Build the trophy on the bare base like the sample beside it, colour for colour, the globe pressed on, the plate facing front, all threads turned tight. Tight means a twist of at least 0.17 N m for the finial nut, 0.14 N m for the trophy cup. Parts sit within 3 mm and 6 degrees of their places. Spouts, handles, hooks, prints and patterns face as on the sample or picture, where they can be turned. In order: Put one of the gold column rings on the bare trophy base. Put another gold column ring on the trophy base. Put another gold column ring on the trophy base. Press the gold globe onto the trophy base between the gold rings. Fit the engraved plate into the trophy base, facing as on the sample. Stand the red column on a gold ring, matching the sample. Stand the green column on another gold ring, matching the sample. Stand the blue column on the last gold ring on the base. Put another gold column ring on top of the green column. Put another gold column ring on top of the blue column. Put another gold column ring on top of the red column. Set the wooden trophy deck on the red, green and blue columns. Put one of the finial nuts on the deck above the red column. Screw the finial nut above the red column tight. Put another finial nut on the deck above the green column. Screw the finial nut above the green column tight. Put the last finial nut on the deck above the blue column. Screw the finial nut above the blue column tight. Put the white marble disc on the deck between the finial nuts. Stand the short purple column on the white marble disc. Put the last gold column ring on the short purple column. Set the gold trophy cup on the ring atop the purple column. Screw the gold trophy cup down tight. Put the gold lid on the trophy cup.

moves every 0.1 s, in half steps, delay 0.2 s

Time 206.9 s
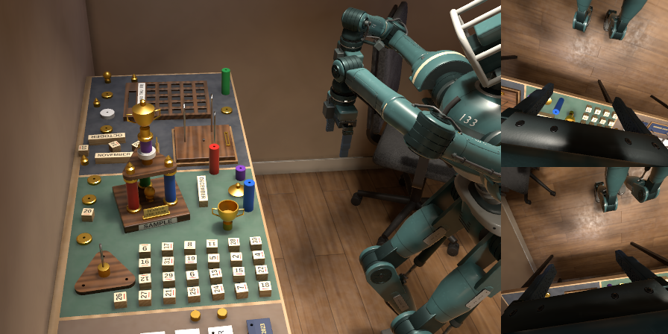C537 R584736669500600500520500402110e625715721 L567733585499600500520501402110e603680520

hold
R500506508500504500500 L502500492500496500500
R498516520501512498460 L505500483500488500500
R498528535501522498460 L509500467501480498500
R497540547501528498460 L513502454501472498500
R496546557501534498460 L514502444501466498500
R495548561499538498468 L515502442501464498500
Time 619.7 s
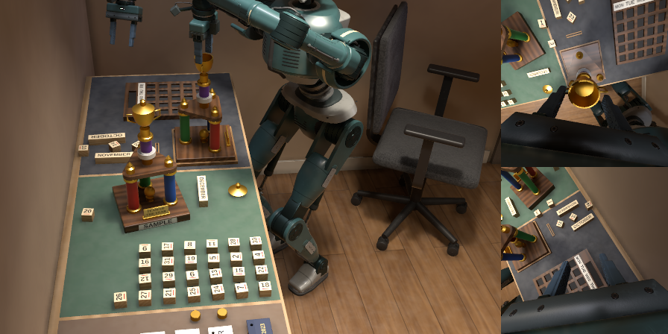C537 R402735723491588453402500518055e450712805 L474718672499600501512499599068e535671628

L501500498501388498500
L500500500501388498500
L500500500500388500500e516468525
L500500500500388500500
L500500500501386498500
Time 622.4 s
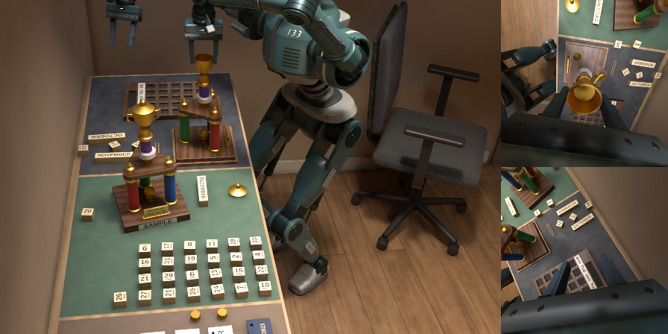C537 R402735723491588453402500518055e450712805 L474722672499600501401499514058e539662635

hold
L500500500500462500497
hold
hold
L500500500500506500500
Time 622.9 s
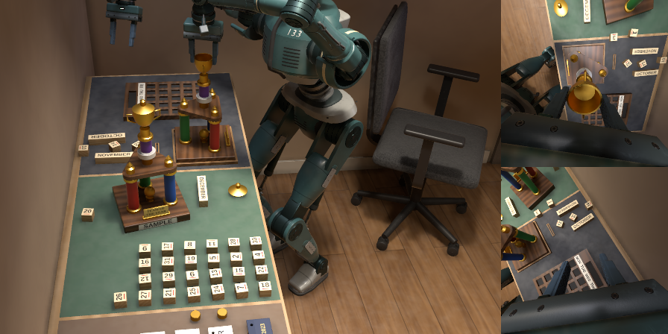C537 R402735723491588453402500518055e450712805 L474722672499600501401499514057e539661635

L500500500500512500500
hold
hold
L500500500499508502500
L500500500499514502500
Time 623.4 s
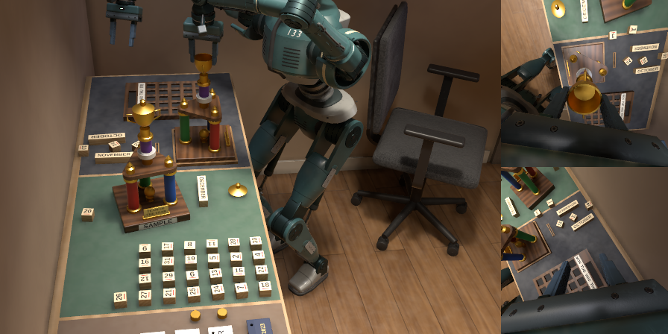C537 R402735723491588453402500518055e450712805 L474722672499600501402499520057e539662635

hold
hold
L500500500500508500497
L500500500500512500500
L500500500500510500500
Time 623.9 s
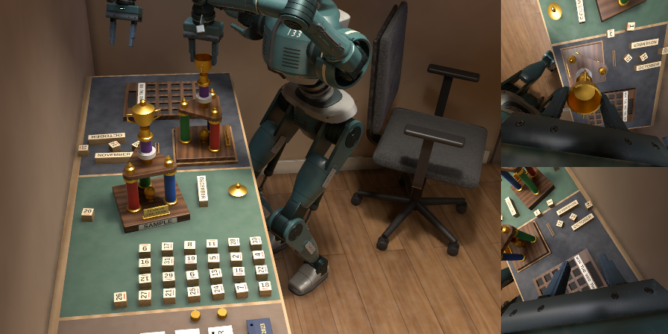C537 R402735723491588453402500518055e450712805 L474722672499600501404499528057e539662634

hold
hold
hold
hold
L500500500500506500500
L500500500500512500500
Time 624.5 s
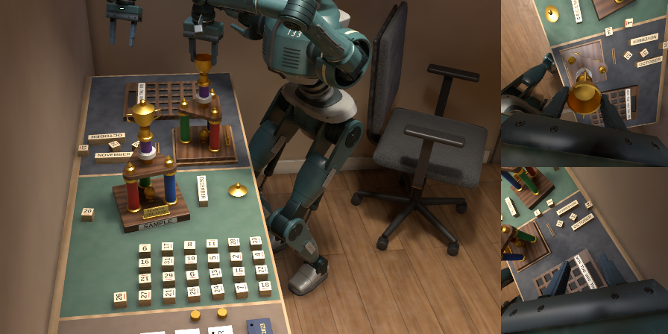C537 R402735723491588453402500518055e450712805 L474722672499600501405499532057e539663634

L500500500500510500500
hold
hold
L500500500500506500496
L500500500500512500500
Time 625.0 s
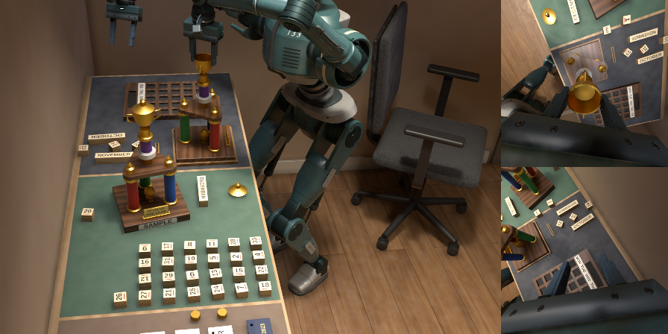C537 R402735723491588453402500518055e450712805 L474722672499600501407499538057e539663634

L500500500500510500500
hold
hold
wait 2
L500500500500506500504
L500500500500512500500
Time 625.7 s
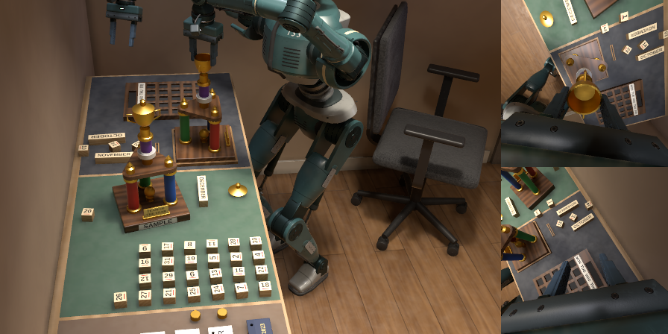C537 R402735723491588453402500518055e450712805 L474722672499600501410499543057e538664633

L500500500500510500500
hold
hold
hold
hold
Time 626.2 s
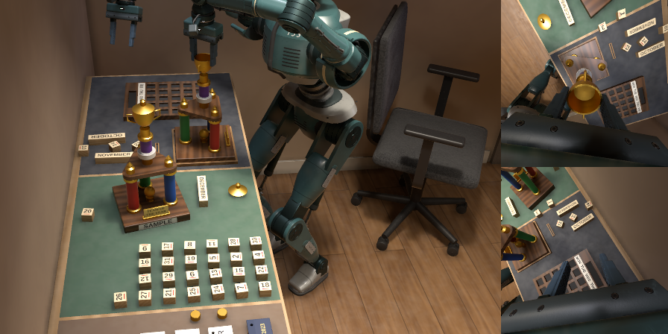C537 R402735723491588453402500518055e450712805 L474722672499600501412499548057e538664633

L500500500499540502507
L500500500499578502500
L502500501499594502500
L502500501499596502500
L502500501501596502500
L502500501502596501500
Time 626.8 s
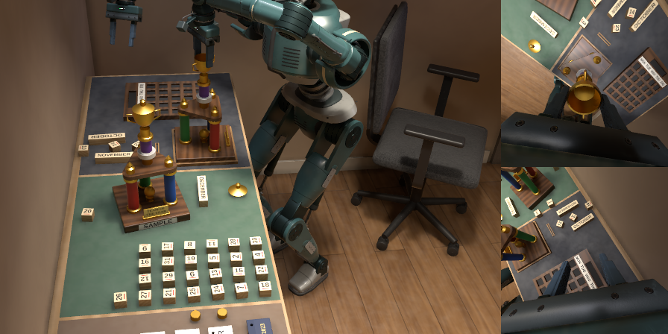C537 R402735724491588453402500518055e450712805 L474722672499600500458499591057e536669629

L502500501500484500507
L500500500
hold
hold
hold
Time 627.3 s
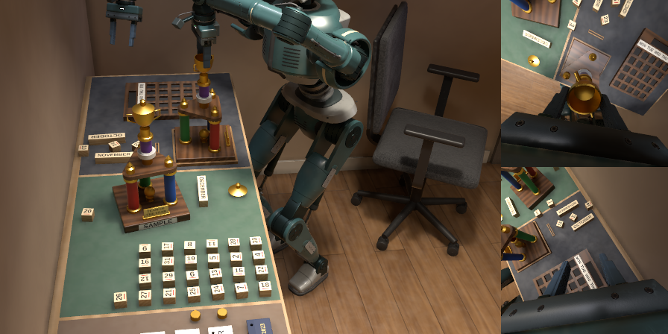C537 R402735723491588453402500518055e450712805 L474722672499600501466499594057e535671628

L500500500500508500500
L500500500500514500500
hold
hold
L500500500500508500500
L500500500500514500500
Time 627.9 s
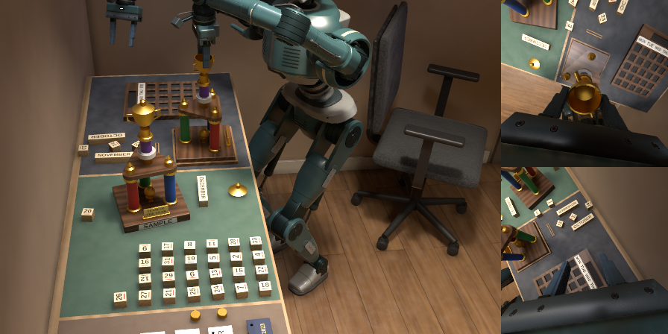C537 R402735723491588453402500518055e450712805 L474722672499600501472499596057e535671628

hold
hold
L500500500500514500505
L500500500500528500500
L500500500500532500500
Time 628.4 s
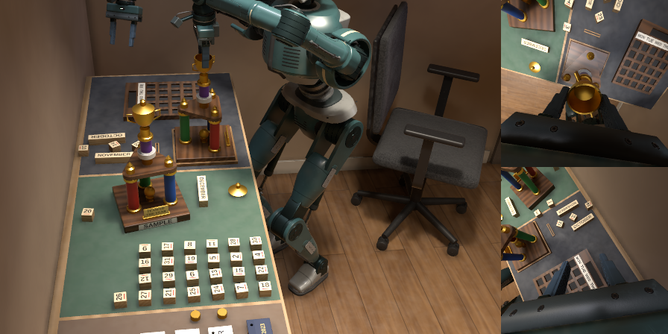C537 R402735723491588453402500518055e450712805 L474722672499600501482499598057e535672628

L500500500500532500500
L500500500500532500500
L500500500500532500500
L500500500500532500500
L500500500500532500500
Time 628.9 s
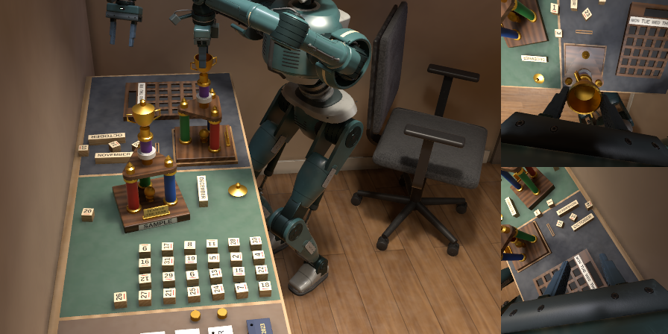C537 R402735723491588453402500518055e450712805 L474722672499600501509499600057e533674626

L500500500500532500500
L500500500499532502500
L500500500499532502500e500500500
L500500500498534499500
L500500500498532499500
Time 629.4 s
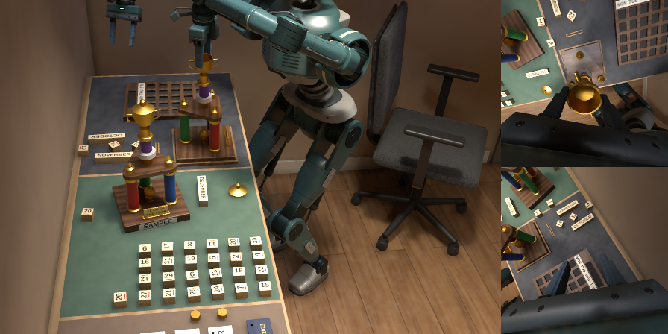C537 R402735723491588453402500518055e450712805 L474722672499600501537499593057e533676626

L500500500500532500500
L500500500499532502500
L500500500499532502500
L500500500500534500500
L500500500500490500500
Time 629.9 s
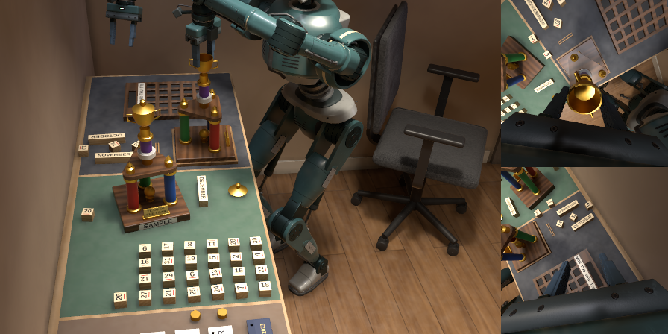C537 R402735724491588453402500518055e450712805 L474722672499600501563500578058e532678625

hold
L500500500500488500500
hold
hold
L500500500500514500500
L500500500500528500500
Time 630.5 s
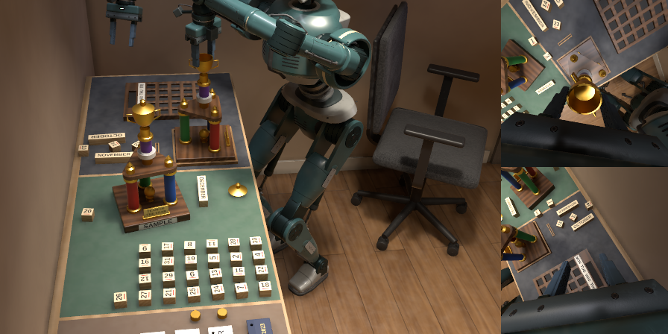C537 R402735723491588453402500518055e450712805 L474722672499600501561500579057e532678625

L500500500500532500500
L500500500500532500500
L500500500500500500500
hold
hold
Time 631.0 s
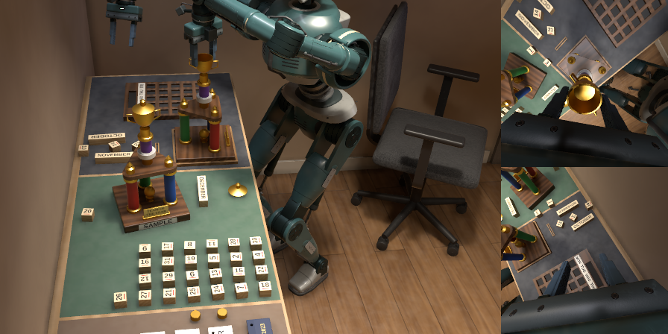C537 R402735723491588453402500518055e450712805 L474722672499600501575500567058e531679625

hold
hold
L500500500500514500500
L500500500500528500500
L500500500500534500500
L500500500500500500500
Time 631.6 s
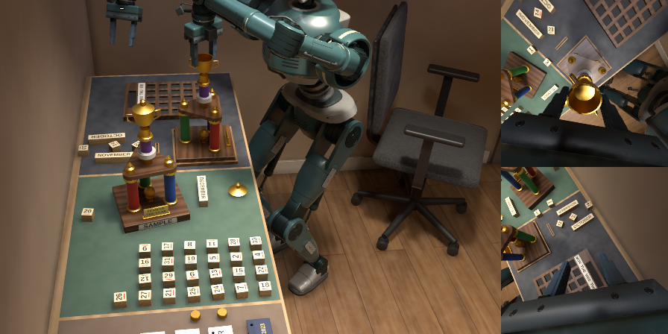C537 R402735723491588453402500518055e450713805 L474722672499600501578500562058e531680625

hold
hold
hold
hold
L500500500500502500500
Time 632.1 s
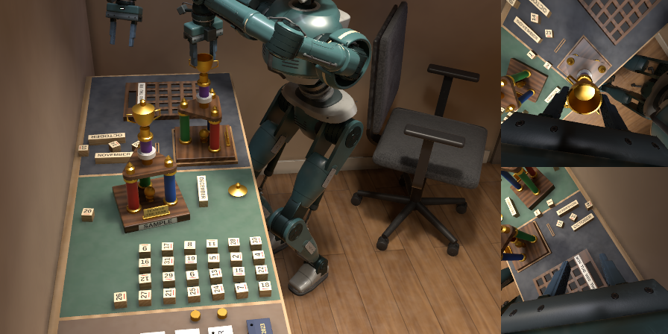C537 R402735723491588453402500518055e450712805 L474722672499600501578500562057e531680625

L500500500500514500500
L500500500500528500500
L500500500500534500500
L501500498500494500500
hold
L500500500
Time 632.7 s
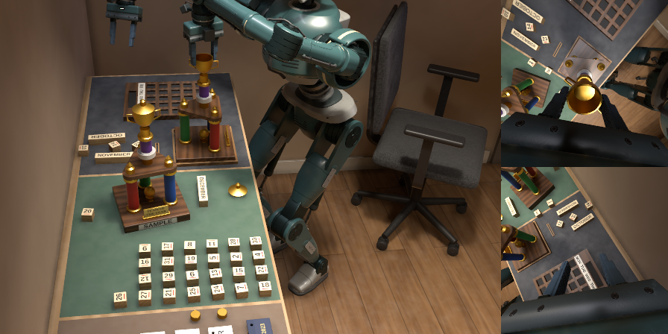C537 R402735723491588453402500518055e450712805 L474722673499600501584500554057e531681624

hold
hold
L500500500500500500510
hold
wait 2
L500500500500494500500
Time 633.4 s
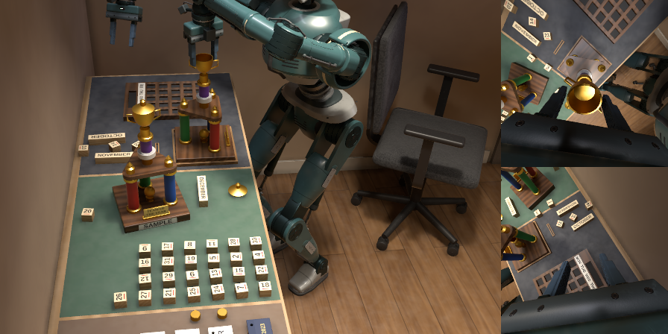C537 R402735723491588453402500518055e450712805 L474722672499600501582500558067e531680624

L500500500500476500500
L500500500500452500500
L500500500500428500500
L500500500501414498500
L500500500501406498500
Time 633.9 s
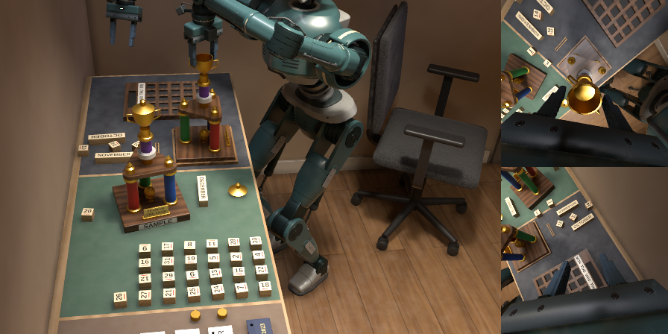C537 R402735723491588453402500518055e450712805 L474722673499600501565500576067e532678625

L500500500500406500500
L500500500500412500500e514472510
L501500498500424500500
L500500500500456500500
L500500500500486500500
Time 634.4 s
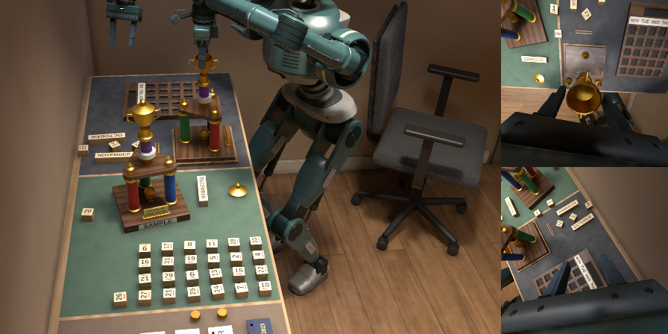C537 R402735723491588453402500518055e450712805 L474722672499600501488499599067e534672627

hold
L500500500
L500500500500500500497
hold
L502500501500500500497
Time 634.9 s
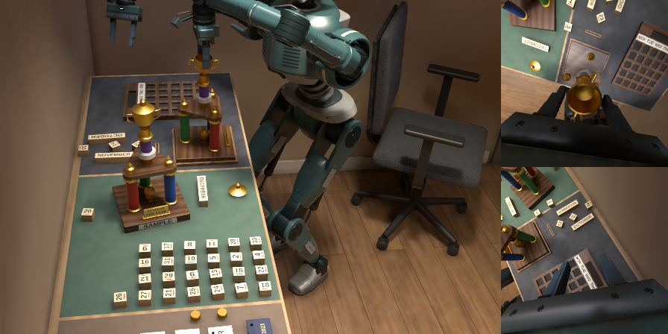C537 R402735723491588453402500518055e450712805 L474722672499600501476499597065e535672628

hold
L500500500500500500497
hold
L500500500500500500497
hold
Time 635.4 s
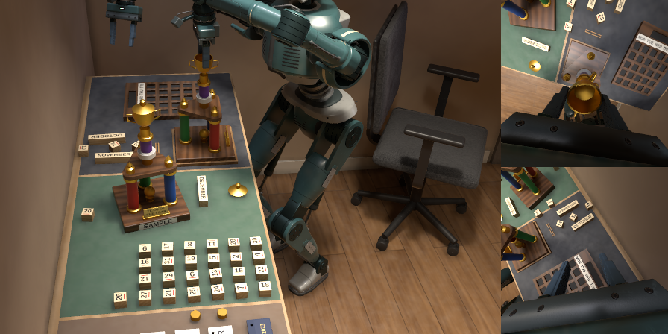C537 R402735723491588453402500518055e450712805 L474722672499600501475499597059e535672628

L500500500500500500497
hold
L500500500500502500500
L500500500500506500500
L500500500500512500497
L500500500500514500500
L500500500500512500500
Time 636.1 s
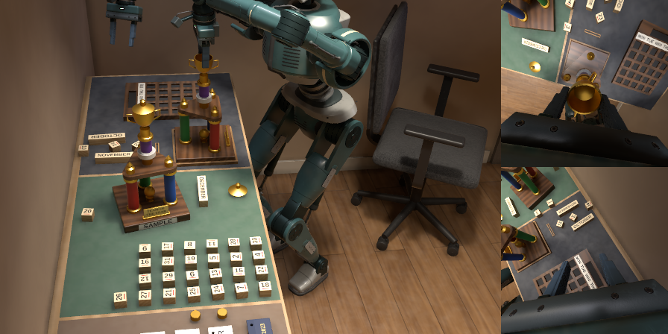C537 R402735723491588453402500518055e450712805 L474722672499600501481499598057e534672627

hold
hold
L500500500500508500500
L500500500500514500500
hold
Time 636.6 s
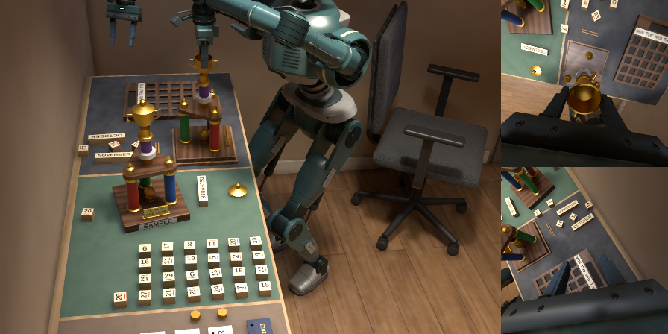C537 R402735723491588453402500518055e450712805 L474722672499600501487499599057e534673627

hold
hold
L502500501500488500500
L502500501500468500500
L502500501501438498500
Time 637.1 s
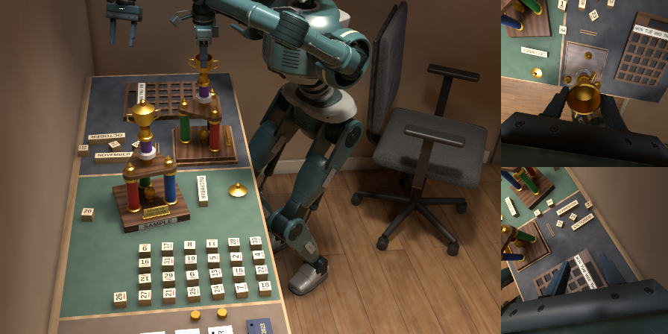C537 R402735723491588453402500518055e450712805 L474722672499600501487499599057e534673627

L502500501501414498500
L502500501501400498500
L502500501500396500500
L502500501500398500500e515470521
L500500500500410500500
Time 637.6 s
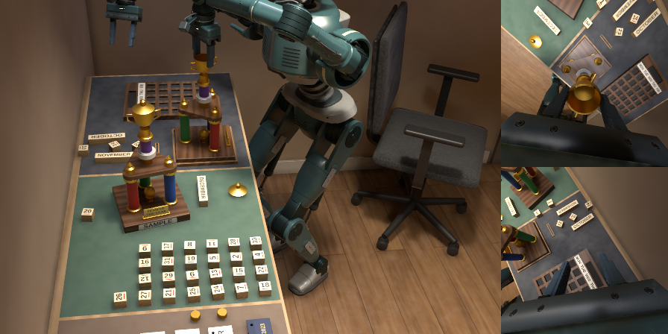C537 R402735723491588453402500518055e450712805 L474722672499600500416499555057e537667630

L500500500501444498500
L500500500500478500500
L500500500500496500500
hold
L500500500500504500500
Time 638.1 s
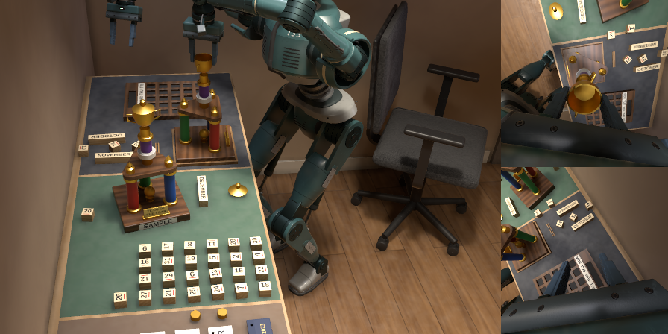C537 R402735723491588453402500518055e450712805 L474722672499600500403499523057e538664633

L500500500500518500500
L500500500500536500500
L500500500500544500500
L500500500500546500500
L500498500500544500500
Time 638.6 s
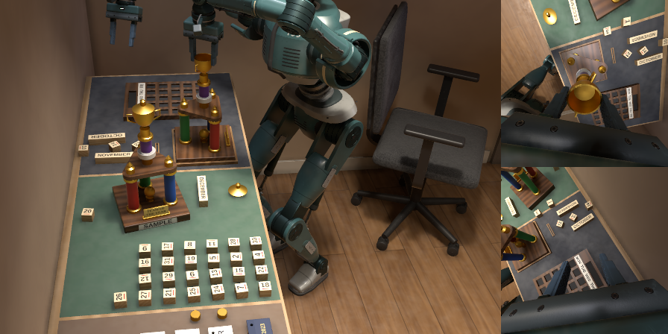C537 R402735723491588453402500518055e450712805 L474722672499600500412499547057e537666632

L500498500500544500500
L500498500500544500500
L502498501500544500500
L502498501500544500500
L502498501500546500500
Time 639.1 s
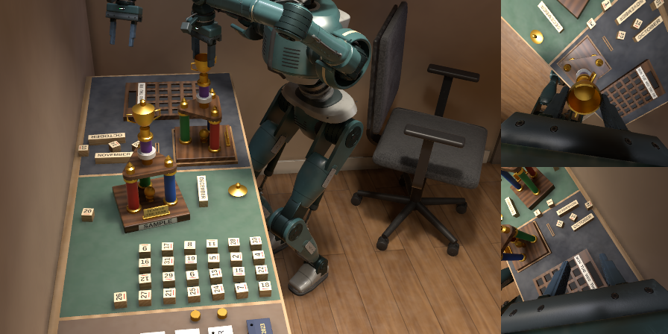C537 R402735723491588453402500518055e450712805 L474722672499600501435499576057e536669629

L502498501500546500500
L502498501500544500500
L502498501500544500500e499506498
L502498501500544500500
L502498501500544500500
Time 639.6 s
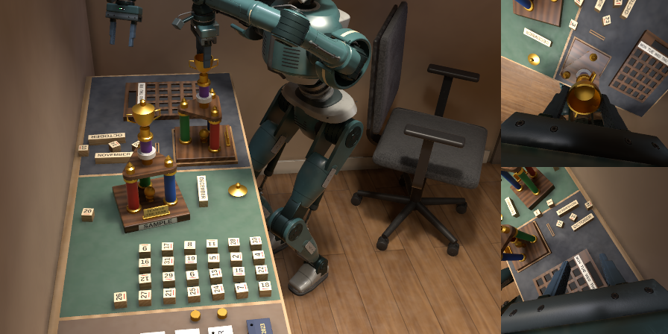C537 R402736724491588453402500518055e450713805 L474722672499600501475499597057e534672628

L502498501500544500500
L502498501500544500500
L500500500500496500507
hold
hold
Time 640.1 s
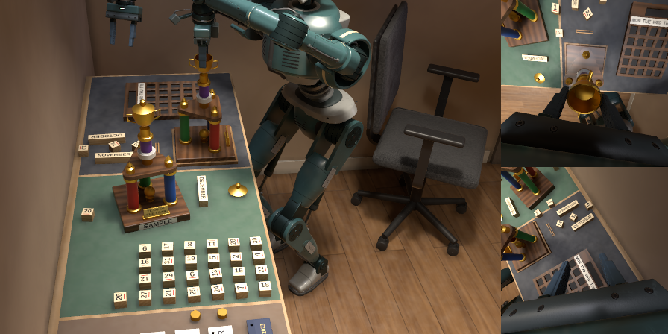C537 R402735723491588453402500518055e450713805 L474722672499600500498500600058e533674627

hold
hold
R509506490496496501500
R521512479489492501500
R532520468480488503500
R541526458476484504500
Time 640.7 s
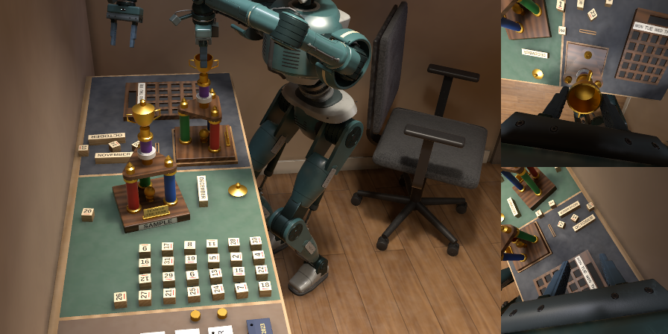C537 R405737721492586450401500515055e450713806 L474722672499600500493500600058e534674627

R549530452472482502500
R552530448471480500500
R552530448471480500500
R552530448469480499500
R554530451470480498500
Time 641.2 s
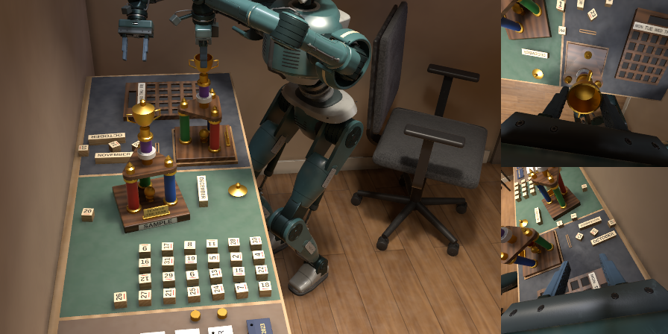C537 R417744708501571430400500499055e455715811 L474722672499600500493500600058e534674627

R556530449470480498500
R556530449470480496500
R554530451471480494500
R551528452473482494500
R550526456474482495500
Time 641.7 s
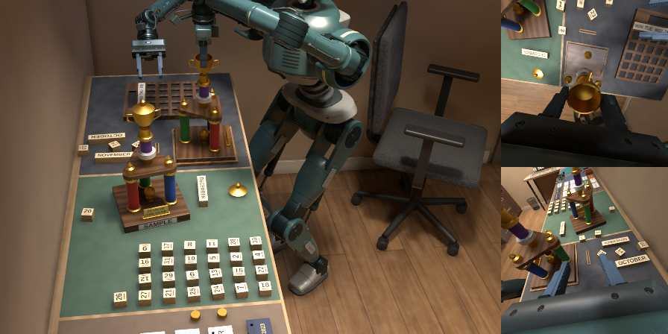C537 R433753694519547414402501479055e453718809 L474722672499600500493500600058e534674627

R546524461476484495500
R539520465479486494500
R532516474483488495500e484516477
R524512480487490496500
R514506487492494498500
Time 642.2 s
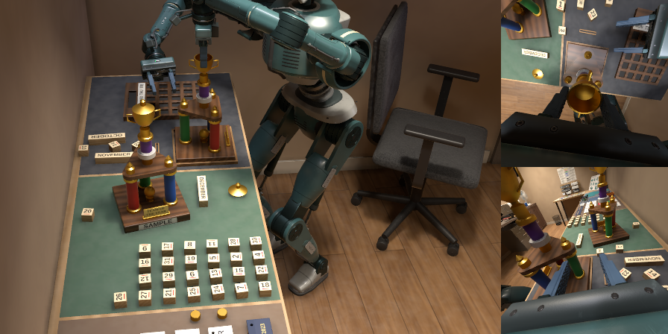C537 R443758685531530410405500467055e449723803 L474722672499600500493500600058e534674627

R508504494
hold
hold
hold
L500500500500508500500
L500500500500516500500
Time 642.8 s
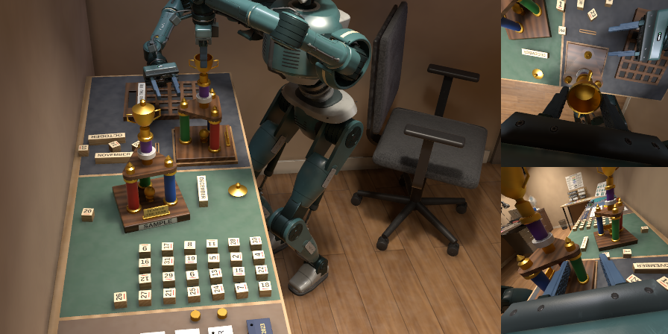C537 R445759684534526410406500465055e448724802 L474722672499600500493500600058e534674627

hold
hold
hold
L500500500500504500500
L500500500500506500500
hold
